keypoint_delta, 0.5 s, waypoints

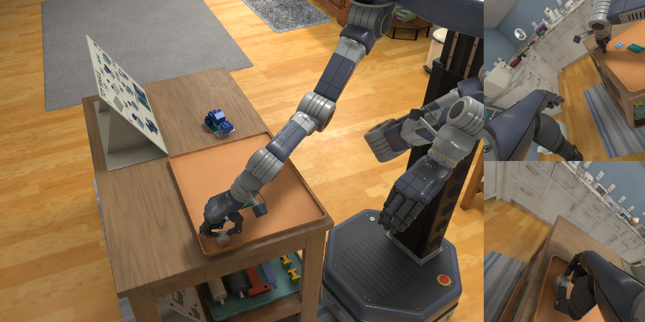R -91 900 749, 0 100 0, -99 0 -14, 12, tips 18 28 106, 18 66 108, 7 44 74, -10 41 66, -21 39 60. L 317 740 672, 0 100 0, 85 0 53, 96, tips 15 12 123, 21 -106 124, 4 -106 125, -13 -107 122, -28 -104 102. Camera 920, -3 65 76, 100 5 0

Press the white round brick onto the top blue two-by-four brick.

R500500500495500499507500501t500504500i500496500m500500500r500500500l500500500 L500500500t500500500
